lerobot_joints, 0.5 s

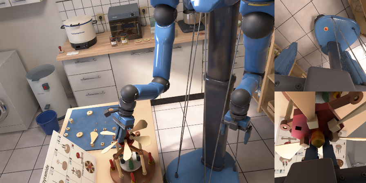R joints -12 14 109 -10 -98 -161, 580 -150 252, 44 -8 -90, 19 98 0, 15. L joints 8 -34 143 0 -108 -8, 220 235 175, 0 0 -100, 0 -100 0, 94. Torso joints 829. Base. Camera 1005 470 1008, -56 -60 -57, -65 75 -14
{"right_j1.pos": -11.8, "right_j2.pos": 14.2, "right_j3.pos": 108.7, "right_j4.pos": -9.8, "right_j5.pos": -98.0, "right_j6.pos": -160.8, "right_grip.pos": 16, "left_j1.pos": 8.2, "left_j2.pos": -34.0, "left_j3.pos": 142.6, "left_j4.pos": 0.1, "left_j5.pos": -108.4, "left_j6.pos": -7.9, "left_grip.pos": 100, "t1.pos": 829.5, "forward.pos": 0.0, "left.pos": 0.0, "turn_left.pos": 0.0}

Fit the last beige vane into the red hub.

{"right_j1.pos": -12.4, "right_j2.pos": 14.5, "right_j3.pos": 113.6, "right_j4.pos": -10.2, "right_j5.pos": -103.2, "right_j6.pos": -161.2, "right_grip.pos": 16, "left_j1.pos": 8.2, "left_j2.pos": -34.1, "left_j3.pos": 142.6, "left_j4.pos": 0.1, "left_j5.pos": -108.4, "left_j6.pos": -8.0, "left_grip.pos": 100, "t1.pos": 829.5, "forward.pos": 0.0, "left.pos": 0.0, "turn_left.pos": 0.0}
